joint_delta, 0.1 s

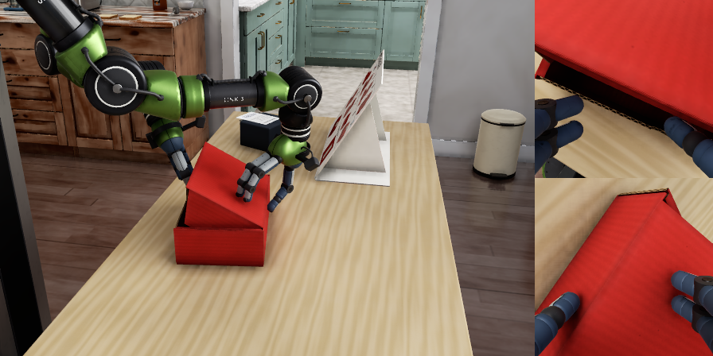R joints -23 26 62 8 -88 158, 510 -45 96, -49 -34 -80, -53 -62 59, 78, tips 0 -47 145, 12 48 147, -12 48 147. L joints -41 -22 117 7 -53 142, 352 22 102, 30 11 -95, 34 -94 0, 66, tips 0 42 141, 12 -41 142, -12 -41 142. Torso joints 719. Base. Camera 573 -1066 600, -4 91 -41, 100 5 0

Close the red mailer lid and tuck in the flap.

R511456568519526505498t500498500i500500500m500492501 L478489504464523530501t500501501i500500500m500500500
